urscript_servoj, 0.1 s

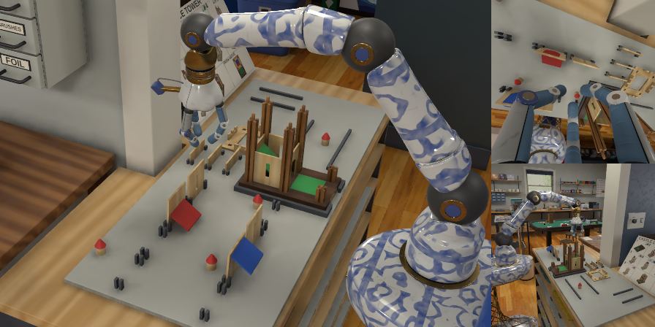R joints -1 33 3 70 -6 76 107, 600 9 214, 2 -8 -100, -21 -97 7, 26, tips 0 -21 146, 19 11 147, -18 10 147. Torso joints 529. Base. Camera 36 1105 991, 32 -76 -57, -91 -41 4
servoj([-0.0253, 0.5745, 0.0458, 1.2229, -0.1081, 1.3341, 1.8709])
rq_move(208)
set_thumb([0.000, -0.021, 0.146])
set_index([0.019, 0.011, 0.147])
set_middle([-0.018, 0.010, 0.147])
set_torso([0.529])
set_base([0.000, 0.000, 0.0000])

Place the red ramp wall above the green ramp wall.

servoj([-0.0758, 0.6658, 0.0300, 1.1985, -0.0536, 1.2566, 2.0669])
rq_move(207)
set_index([0.019, 0.012, 0.147])
